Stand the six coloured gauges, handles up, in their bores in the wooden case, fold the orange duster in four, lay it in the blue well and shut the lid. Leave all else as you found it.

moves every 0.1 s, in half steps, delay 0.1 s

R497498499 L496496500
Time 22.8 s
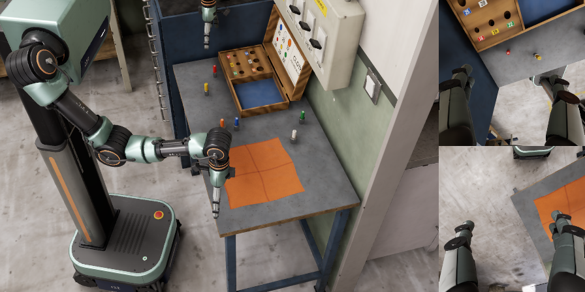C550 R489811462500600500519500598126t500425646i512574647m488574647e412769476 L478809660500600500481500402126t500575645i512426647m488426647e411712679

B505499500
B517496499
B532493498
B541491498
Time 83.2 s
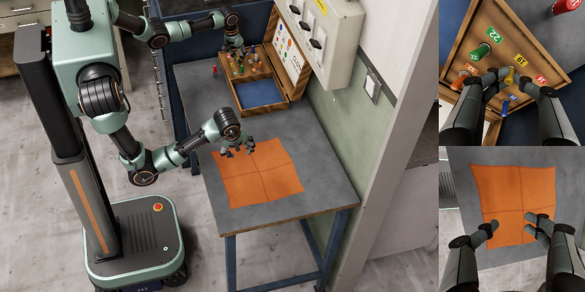C550 R505833522518595526594476523043t500469645i512529646m488529646e424811489 L506852674514599505420508560004t500509645i512489646m488489647e425790639

Lt500503500i500497500m500497500
L497498499t500503500i500496500m500496500
L497490499t500509500i500492500m500492500
L494472496t500511500i500489500m500489500
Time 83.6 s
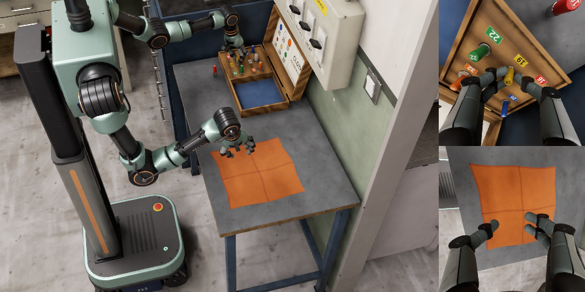C550 R505833522518595526594476523043t500469645i512529646m488529646e424811489 L506852674514599505420508560011t500513646i512485647m488485647e425790639

L491454495500504500500t500509500i500493500m500492500
L488446493500510500500i500497500m500496500
L488450493502516499500t500502500
L499468494502522499500
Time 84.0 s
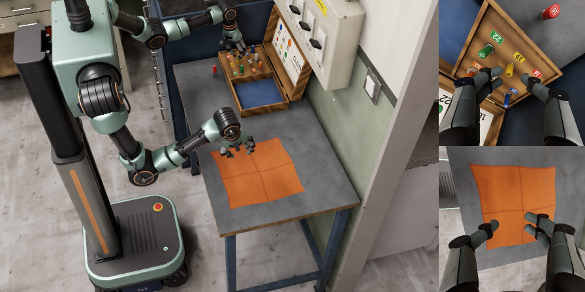C550 R505833522518595526594476523043t500469645i512529646m488529646e424811489 L504844673514599505423508563029t500523646i512477647m488477647e423790640

L513486496501530502500
L515494495501536502500
L503498492503538501500
L476498487502536499500
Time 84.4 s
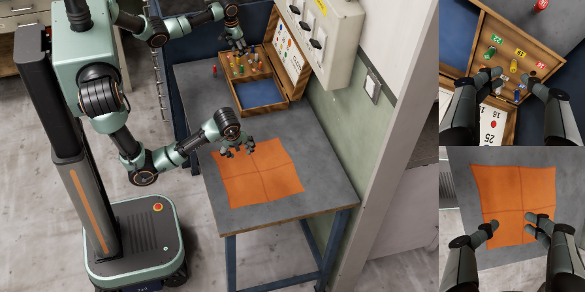C550 R505833522517595526594476523043t500469645i512529646m488529646e424811489 L507841673515599503439507579030t500524646i512477647m488477647e425789640

L446498482502534499500
L420498477502534499500
L405500473501534502500
L412504474501530502500
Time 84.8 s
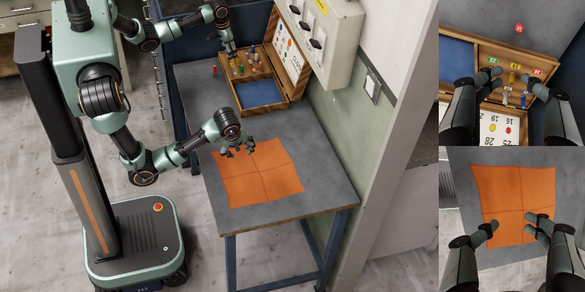C550 R505833522518595526594476523043t500469645i512529646m488529646e424811489 L495841669515599500460506591030t500524646i512477647m488477647e414795641

L421510476501526502500
L442520482500518500500
L460526486500512500500
L479520493
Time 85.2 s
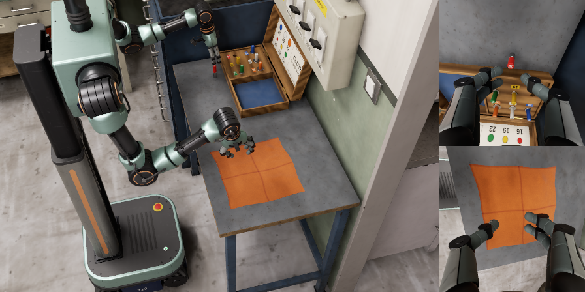C550 R505833522518595526594476523043t500469645i512529646m488529646e425811489 L481844664515599499475505597030t500524646i512477647m488477647e397800644

hold
L499498498
hold
hold
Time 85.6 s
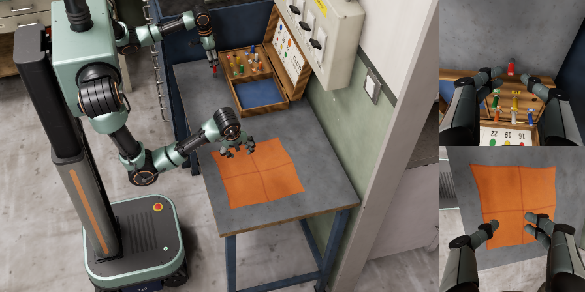C550 R505833522518595526594476523043t500469645i512529646m488529646e425811489 L479846663515599498477505597030t500524646i512477647m488477647e394801644

hold
L500510500t500495500i500505500m500506500
L502522499
L504528500t500495500i500505500m500506500
L504526500500502500500t500495500i500505500m500506499
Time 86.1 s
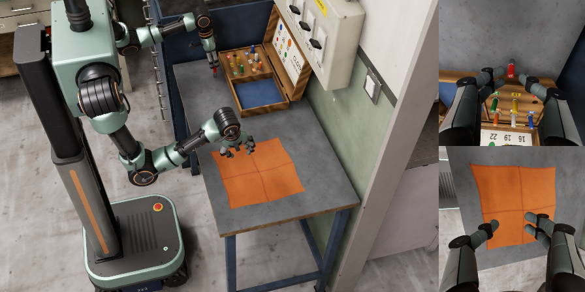C550 R505833522518595526594476523043t500469645i512529646m488529646e425811489 L480849664515599498477505597021t500520646i512481647m488481647e395801643

L503524501t500495500i500505500m500506499
L500520500t500495500i500505500m500506500
L499512498t500495500i500505500m500505500
Lt500495500i500505500m500505500
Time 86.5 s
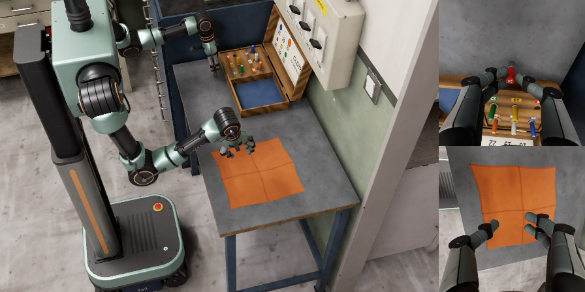C550 R505833522518595526594476523043t500469645i512529646m488529646e425811489 L481854664515599498478505597010t500514646i512487647m488488647e396802641

Lt500495500i500505500m500505500
Lt500499500i500501500m500501500
Lt500495497i500503498m500504498
Lt500491496i500506497m500507497
Lt500489495i500508497m500509496
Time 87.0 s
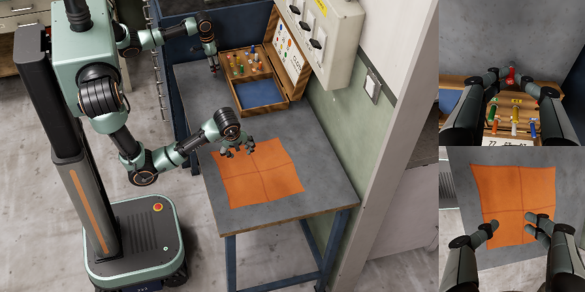C550 R505833522518595526594476523043t500469645i512529646m488529646e425811489 L480854664515599498478505597005t500512646i512489647m488490647e396802641

Li500508497
Lt500489495m500509496
hold
L499494498
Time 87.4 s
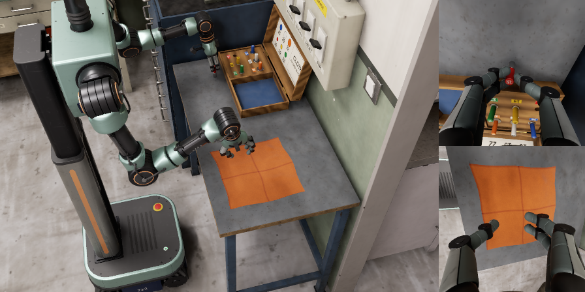C550 R505833522518595526594476523043t500469645i512529646m488529646e425811489 L480855664515599498478505597003t500510645i512490646m488491647e396802641

L499488498
L501466502
L502442504500498500500
L506414508500496500500
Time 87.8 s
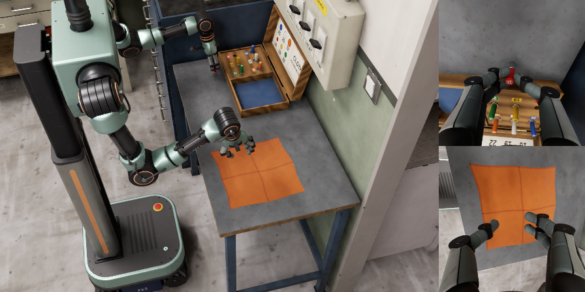C550 R505833522518595526594476523043t500469645i512529646m488529646e425811489 L481852664514599498478505597003t500510645i512490646m488491647e396802642

L512400512500494500500
L526404516500494500500
L541422520500490500500
L561446526500486500500
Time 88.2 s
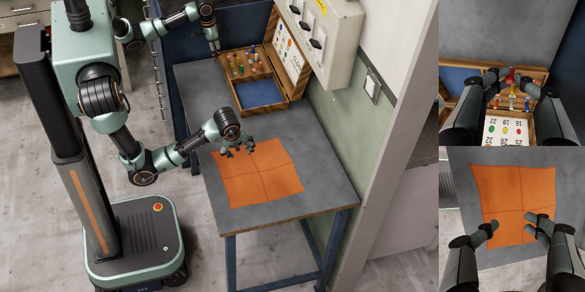C550 R505833522518595526594476523043t500469645i512529646m488529646e425811489 L483834666515599499474505597003t500510645i512490646m488491647e401797647

L577472529500484500500
L592488533500482500500
L601494538500480500500
L592498533502482499500
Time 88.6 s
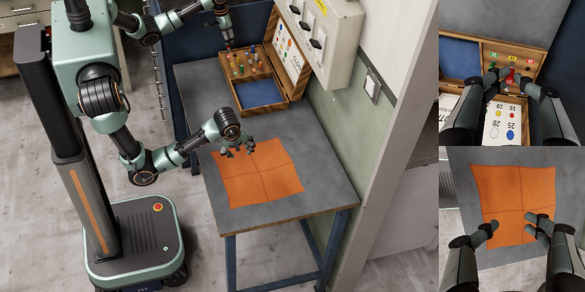C550 R505833522518595526594476523043t500469645i512529646m488529646e425811489 L499827673514599500464506593003t500510645i512490646m488491647e419790645

L578498528502484499500
L564498527502484499500
L547496528502476499500
L527498529502468499500
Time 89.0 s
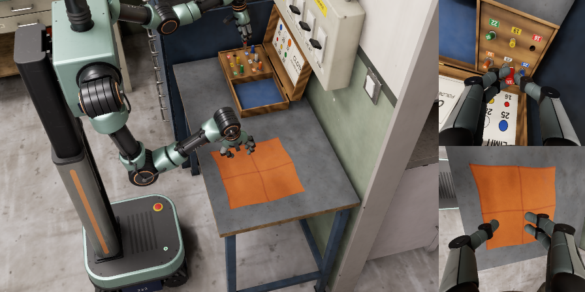C550 R505833522518595526594476523043t500469645i512529646m488529646e424811489 L516827680514599501453506588003t500510645i512490646m488491647e437774643

L494498523502468499500
L460498513502472499500
L436500507501476497500
L427508505501474497500
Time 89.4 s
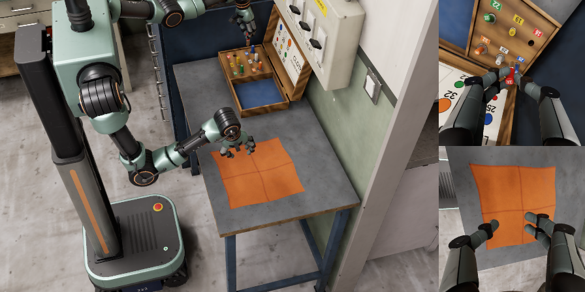C550 R505833522517595526594476523043t500469645i512529646m488529646e424811489 L516827685513599505435505576003t500510645i512490646m488491647e438771644

L427520505500474500500
L445544507500478500500
L474558511500484500500
L494558510
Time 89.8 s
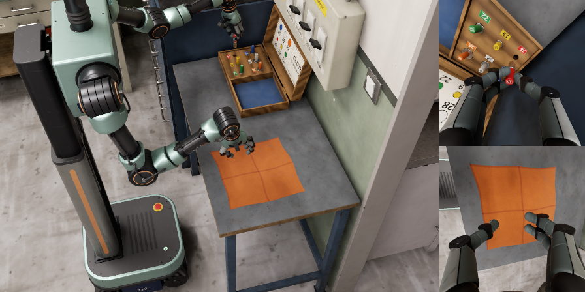C550 R505833522518595526594476523043t500469645i512529646m488529646e424811489 L503832686513599508423505564003t500510645i512490646m488491646e424784647

L504546507500496500500
L504524503500498500500
hold
hold
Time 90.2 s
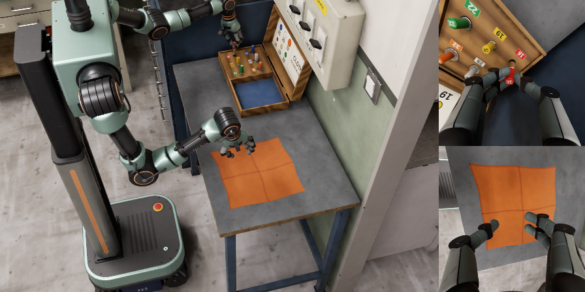C550 R505833522518595526594476523043t500469645i512529646m488529646e425811489 L503842688512599508420505560003t500510645i512490646m488491646e425784646

hold
L498504501498500501500
L499510503496500500500
L499510503
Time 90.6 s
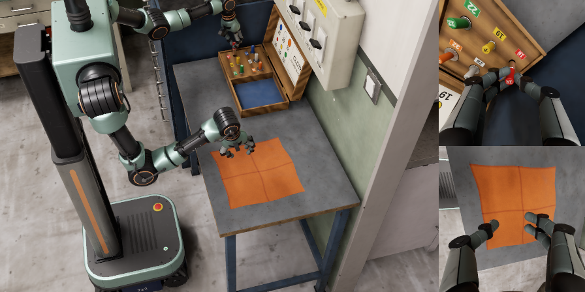C550 R505833522518595526594476523043t500469645i512529646m488529646e424811489 L503843688512599507420505560003t500510645i512490646m488491646e425784646

L498506501
L497506499
L498508496
L498514496
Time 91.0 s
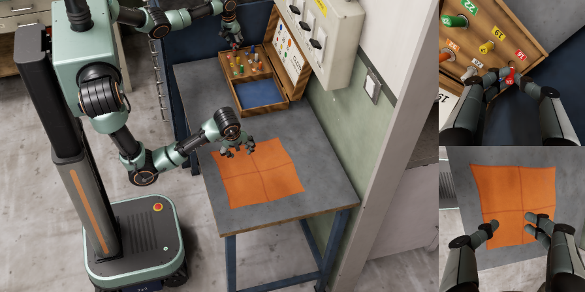C550 R505833522518595526594476523043t500469645i512529646m488529646e424811489 L503845689512599506420506560003t500510645i512490646m488491646e426783646

L499520498
L497522499
L497520499
L496516497
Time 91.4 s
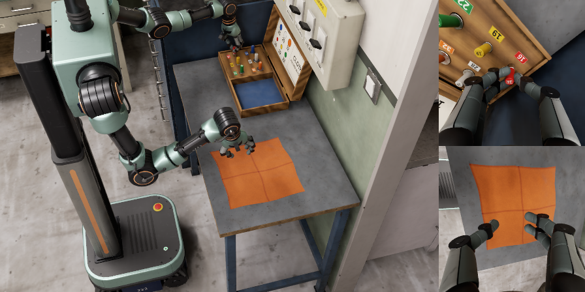C550 R505833522518595526594476523043t500469645i512529646m488529646e424811489 L503849689512599506420506560003t500510645i512490646m488491646e427783646

L498508496
L498504496
hold
hold
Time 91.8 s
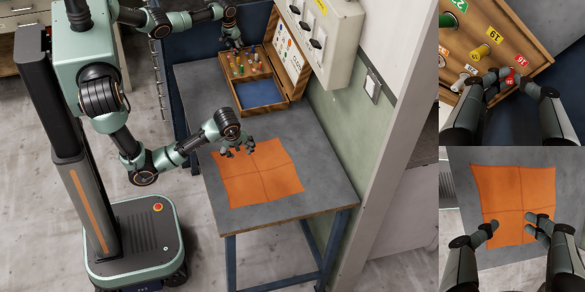C550 R505833522518595526594476523043t500469645i512529646m488529646e424811489 L503852689512599506420506560003t500510645i512490646m488491646e427783645

R521492507 Lt500493497i500506498m500506498
R547486519 L497500499t500497499i500502499m500502499
R579480535498500501500 Lt500501500i500499500m500499500
R594478543 Lt500502500i500498500m500498500
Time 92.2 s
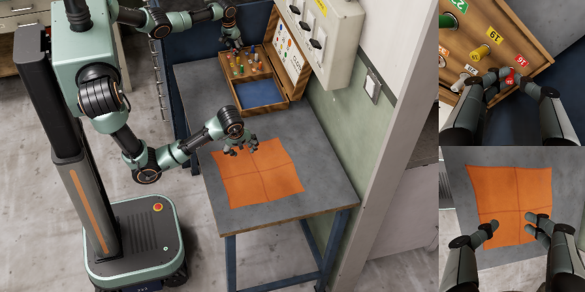C550 R510832524518595526594476523043t500469645i512529646m488529646e429810491 L503852689512599506420506560004t500511645i512490647m488490647e428783645

R607472546498498501500 L497496499t500503500i500497500m500497500
R610470547498498501500 L496490497t500504500i500496500m500496500
R604470545497498499500 L498470492t500512500i500488500m500487500
R601468547497500499500 L501450484500498500500t500517500i500484500m500483500
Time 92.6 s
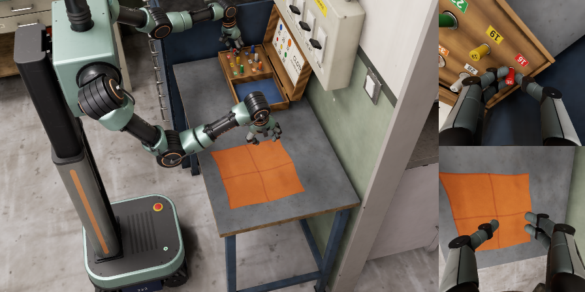C550 R531827533515596524595479524043t500469645i512529646m488529646e449800501 L503852689512599506420506560010t500514645i512486647m488487647e427783645

R583458551496500500500 L507432468497492499500
R560446555496498502500 L516424450496488500500
R514436556496498502500 L533432435495482498500
R474432551494498501500 L550442424493476499500
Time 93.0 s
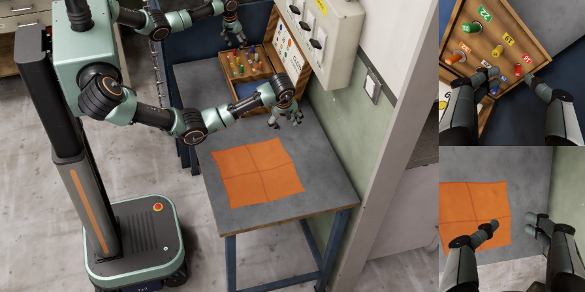C550 R548819545514597521595481526043t500469645i512529646m488529646e466784510 L505840683512599505418507556042t500530646i512471647m488471647e426785644

R450444535 L564448413490470498500
R454462520496498502500 L570448406488464497500
R472482507 L567450396488462497500
R489492501 L558448387488460497500
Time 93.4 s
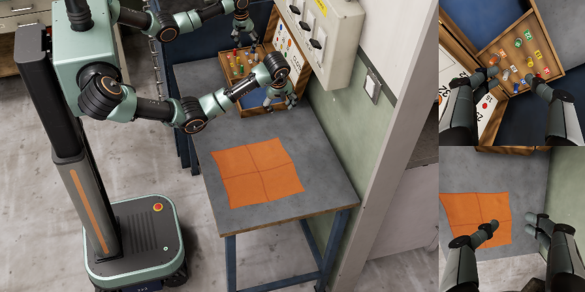C550 R541808553513597518594482527043t500469645i512529646m488529646e464782519 L518829667513599501408512537043t500531645i512470647m488470647e436780636

L540450380488462497500
L520450377488462497500
L500452373488462497500
L487454373488462497500
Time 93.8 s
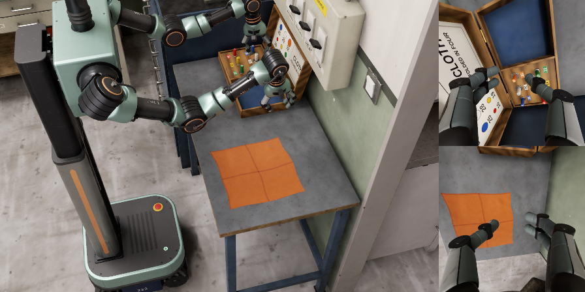C550 R540808553512598518594483528043t500469645i512529646m488529646e463782519 L528819643515599496402516510044t500531645i512470647m488470647e443778624

L478456373488462497500
L478460382488464499500
L483466401490472498500
L488476430493480499500
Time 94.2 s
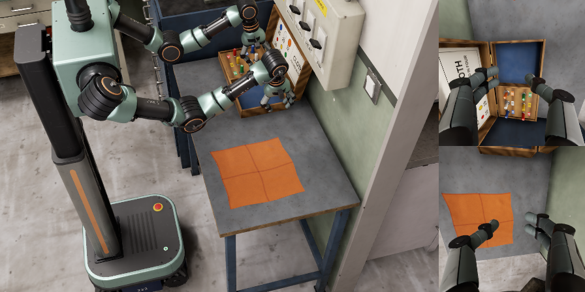C550 R540807553512598518594483528043t500469645i512529646m488529646e463782519 L525811617519598493403517482044t500531645i512470647m488470647e442784608

L491488464
L495494489
hold
L498498501500500500500
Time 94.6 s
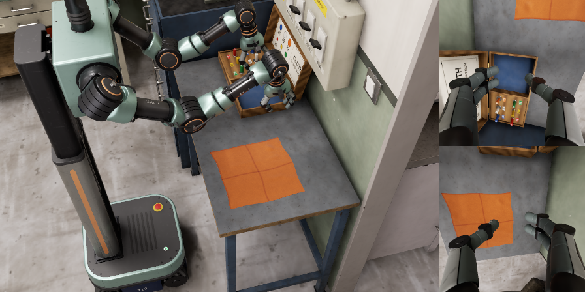C550 R540808553512598518594483528043t500469645i512529646m488529646e463782519 L524807607520598492405517472044t500531645i512470647m488470647e441785600

hold
hold
hold
R496496500
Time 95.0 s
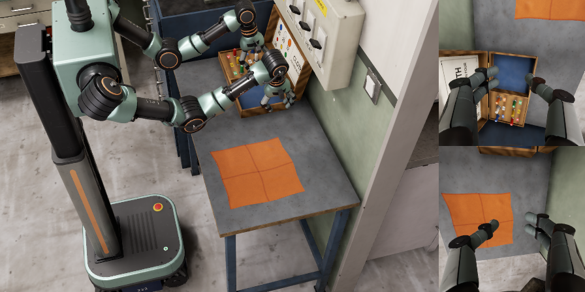C550 R540808553512598518594483528043t500469645i512529646m488529646e463782519 L524807607520598492405517472044t500531645i512470647m488470647e441785600

hold
hold
hold
B499497500
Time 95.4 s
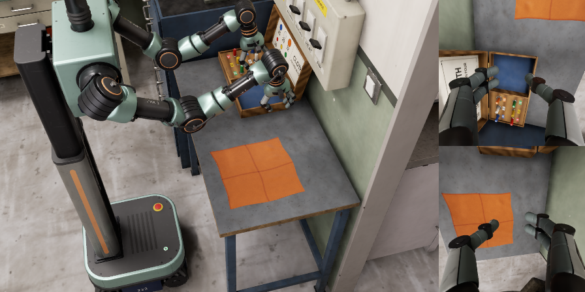C550 R540807553512598518594483528043t500469645i512529646m488529646e463782519 L524807607520598492405517472044t500531645i512470647m488470647e441785600

B494488499
R496498497 B487475497
B480461496
B475452495
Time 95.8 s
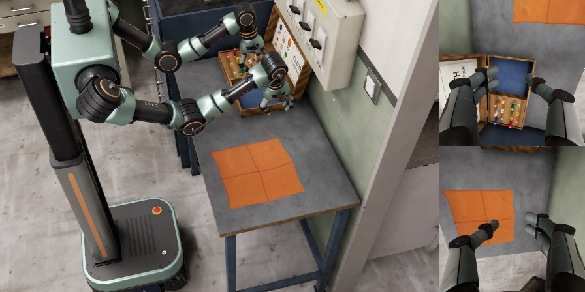C550 R539808547512598517595483528043t500469645i512529646m488529646e462782514 L523808602520598491405517473044t500531645i512470647m488470647e440785595

B472445495
B471444494
B473446495
B476452495
